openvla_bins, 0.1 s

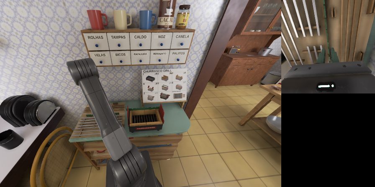R -336 163 897, 0 79 61, -8 -61 79, 18. Base. Camera 749, 0 -79 -61

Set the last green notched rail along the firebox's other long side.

121 133 131 128 128 128 41 128 128 128
